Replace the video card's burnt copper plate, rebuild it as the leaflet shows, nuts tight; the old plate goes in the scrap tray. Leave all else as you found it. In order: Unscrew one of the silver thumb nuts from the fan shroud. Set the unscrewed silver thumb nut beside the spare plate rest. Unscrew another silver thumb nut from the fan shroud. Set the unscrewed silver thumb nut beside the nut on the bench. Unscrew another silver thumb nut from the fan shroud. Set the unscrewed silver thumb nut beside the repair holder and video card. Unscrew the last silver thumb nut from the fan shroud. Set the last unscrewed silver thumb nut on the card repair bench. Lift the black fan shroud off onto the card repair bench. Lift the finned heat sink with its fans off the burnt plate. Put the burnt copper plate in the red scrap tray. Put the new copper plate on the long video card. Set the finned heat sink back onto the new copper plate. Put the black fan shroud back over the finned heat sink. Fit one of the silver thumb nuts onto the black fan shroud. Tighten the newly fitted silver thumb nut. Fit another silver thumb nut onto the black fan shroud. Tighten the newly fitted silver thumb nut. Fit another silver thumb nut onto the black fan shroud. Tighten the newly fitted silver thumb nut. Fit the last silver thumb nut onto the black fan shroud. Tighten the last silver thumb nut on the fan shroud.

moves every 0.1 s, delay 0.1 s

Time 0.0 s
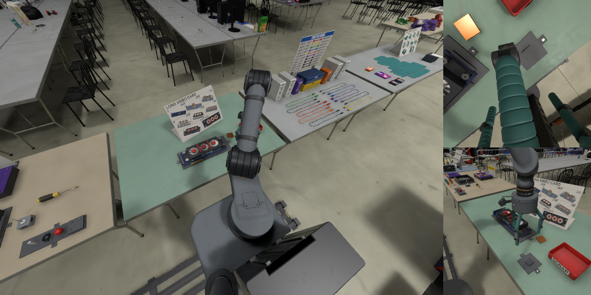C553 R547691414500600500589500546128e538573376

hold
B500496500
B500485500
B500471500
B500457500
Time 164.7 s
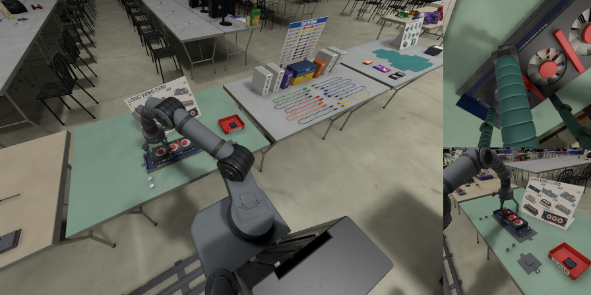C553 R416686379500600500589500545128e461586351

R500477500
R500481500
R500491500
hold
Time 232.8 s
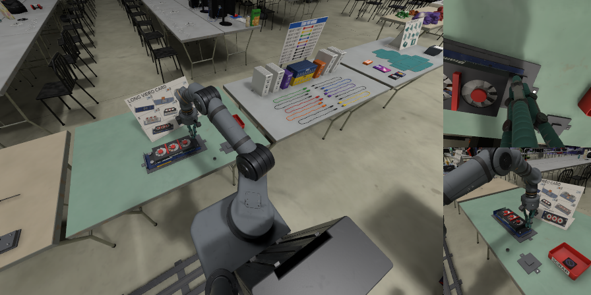C553 R458683411500600500505500600011e492586368

hold
R500503500
R500507500
R500508500500512500500
R500506500500534500500
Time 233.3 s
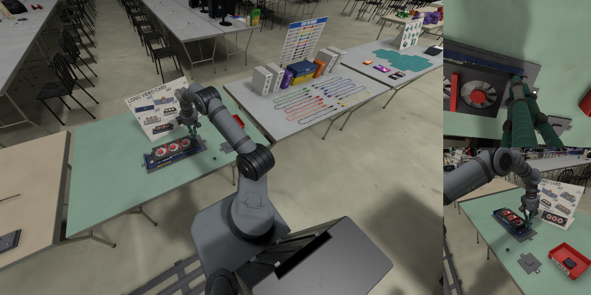C553 R459684411500600500506500600011e492587369

R500507500500550499500e500507500
R500508500500555499500
R500508500500556500500
R500508500500556500500
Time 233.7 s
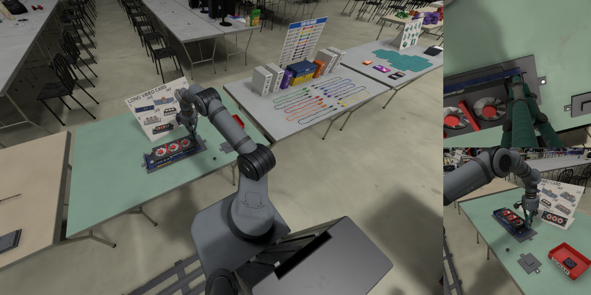C553 R458685411500600501564499577011e492588369

R500508501499556500500
R500508501499555500500
R500508501500555500500e501507501
R500508501500556500500
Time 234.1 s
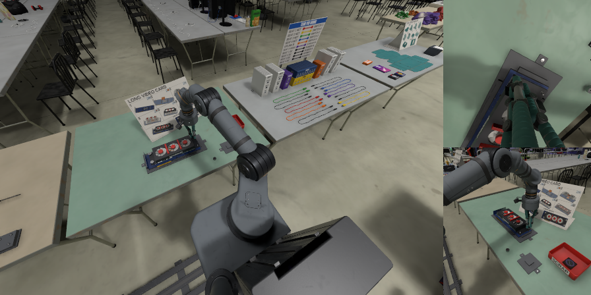C553 R458684411500600500600500505011e492588370

R500508501500556500500
R500508501500555499500
R500508501500555499500
R500508501500556500500e502507500
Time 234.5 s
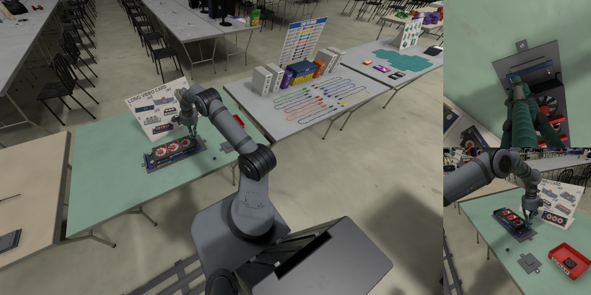C553 R458684411500600500572500430011e492588369

R500508501500556500500
R500508501500555500500
R500508501500555499500
R500508501499556499500
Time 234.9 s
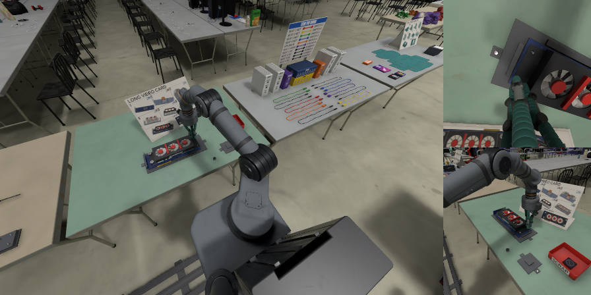C553 R458684411499600501497501400011e493589369

R500508501499556500500
R500508501500556500500e502507500
R500505501500543499500e501506499
R500500501500521499500
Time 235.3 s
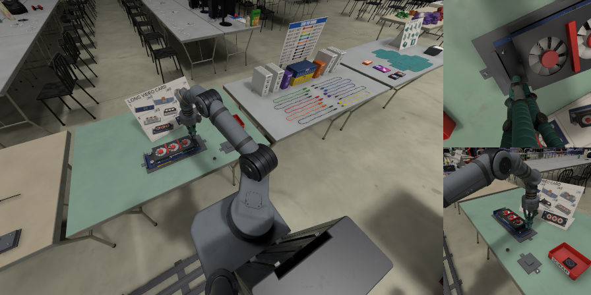C553 R458684411499600501425500434011e493590369

R500498501500493500500
R500498500500464500500
R501498500500446500500
R500499500500440500500
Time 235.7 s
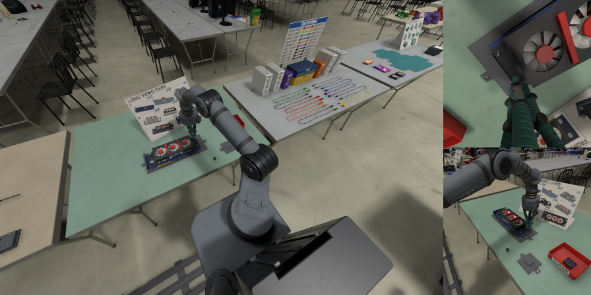C553 R459684411500600500429500430011e493589368

R500500500499440500500
R500500500499440500500e499500501
R500500500500441501500
R500500500500440501500
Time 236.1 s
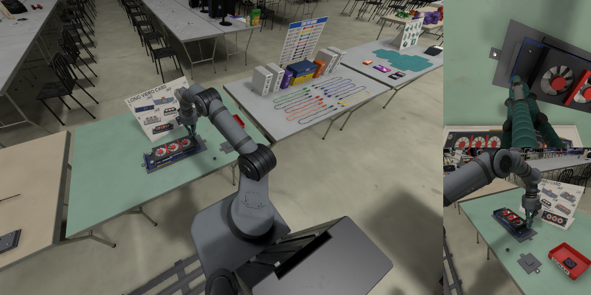C553 R459684411500600500510500401011e493588368

R500500500500440500500
R499500501500440500500e499500500
R500501500500440500500
R501500500500440500500
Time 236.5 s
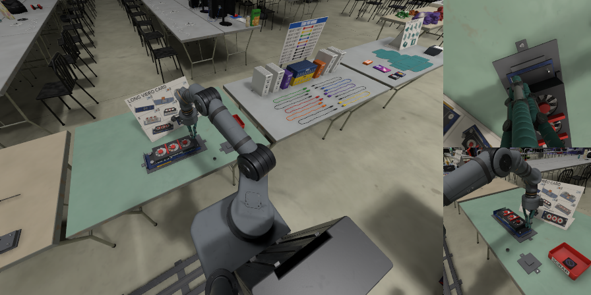C553 R458684411500600500584500446011e493587368

R500500500500440500500
R500500500499441500500e501502500
R500501500499441500500
R501500500500440500500
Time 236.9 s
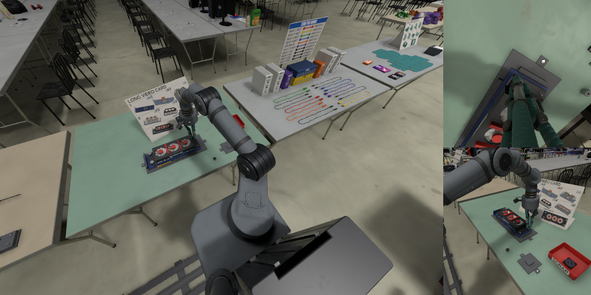C553 R458684411500600500595500532011e492587368

R500500500500440501500
R500500499500440500500
R500500500500440500500
R499500500500440500500
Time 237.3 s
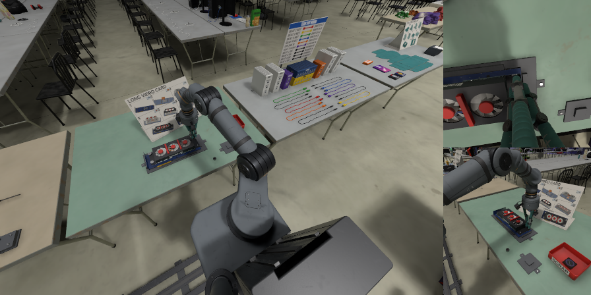C553 R459684411500600501534499594011e492586368

R500500500499441500500e500503501
R500500500500441500500
R500500500500440500500
R500500500500440500500
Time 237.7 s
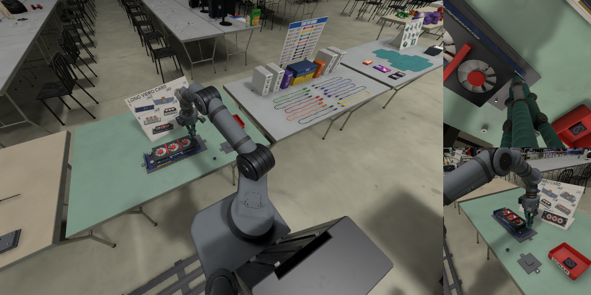C553 R459683411500600500448500585011e492586368

R500501500500440500500
R500500500500440500500
R500502500500454500500
R500507500500477500500
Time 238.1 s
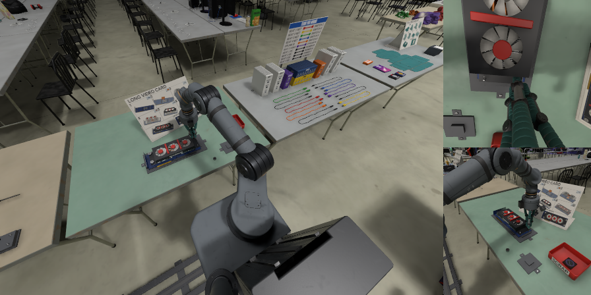C553 R459684411500600500401500513011e492585369

R500508500500507500500e501508501
R500507500500537500500
R500507500500555500500
R499507500499561499500
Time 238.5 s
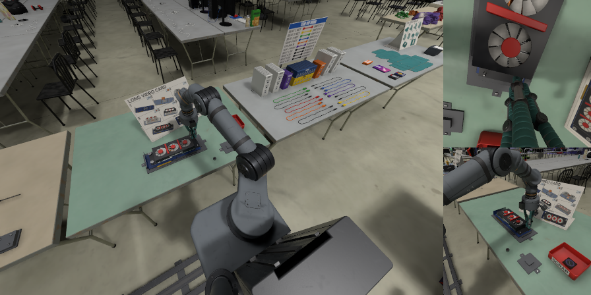C553 R458685411500600501401499516011e491587369

R499507500499561499500
R499507500500562500500e501506500
R500507500500561500500
R500507501500561500500
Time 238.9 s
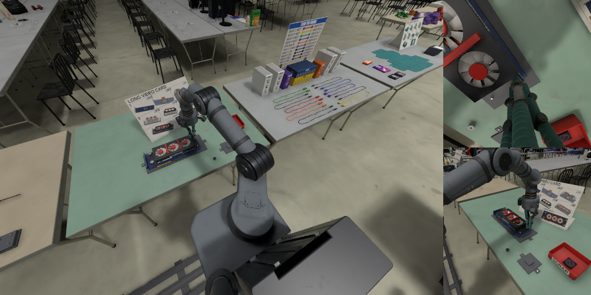C553 R458685411500600501451499587011e492587369

R499507501499562500500
R499507501499561500500
R500507501500561500500
R500507501500561500500e502505500
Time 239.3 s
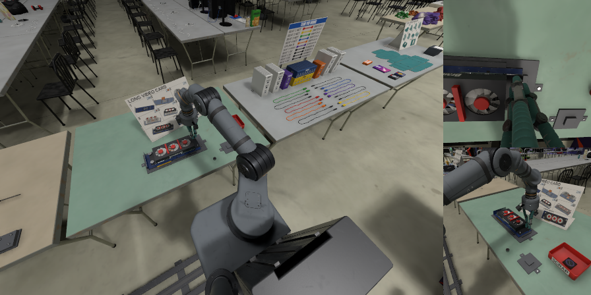C553 R458685411500600500538500593011e491587370

R500507501500561500500e502506500
R500507501500561500500e501505500
R500507501500561500500e501506501
R500507501500561500500
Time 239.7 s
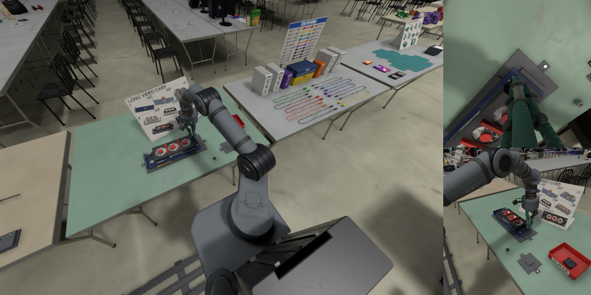C553 R458684411500600501596500529011e492587369

R500507501500561500500
R500507501500561500500
R500507501499562500500
R500507501499561500500
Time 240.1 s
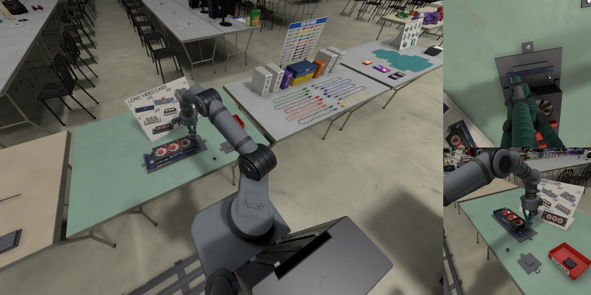C553 R458685411500600501582501443011e492588369

R500507501500561499500e501507499
R500507500500561499500
R501507500500561500500
R500507500500561500500
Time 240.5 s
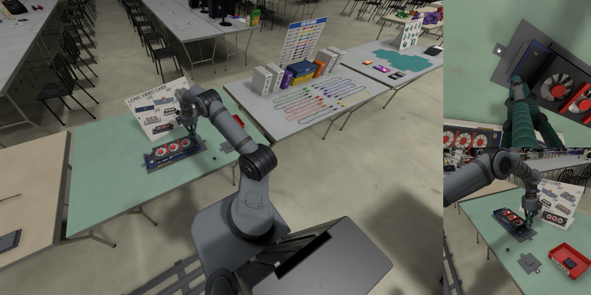C553 R458685411500600501507501400011e492589369

R500507500499561499500
R500507500499562499500e500509501
R500507500500548500500
R500507500500524500500
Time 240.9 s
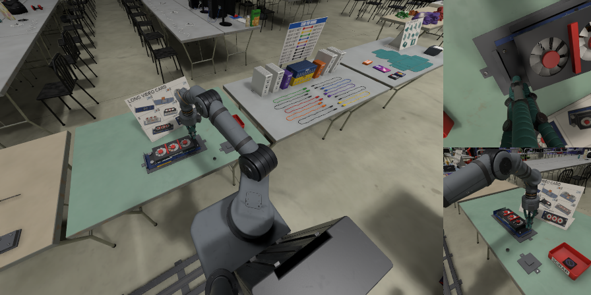C553 R458685411500600500426500433011e493590369

hold
hold
R500502500
R500498500500496500500
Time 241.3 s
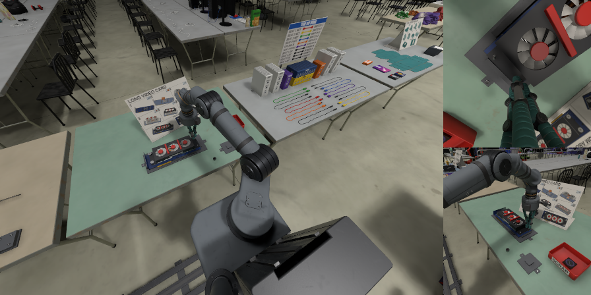C553 R458685411500600501414500449011e493591369

R500497500500475500500
R500498500500453500500
R500499500500443500500
R500500500500441500500
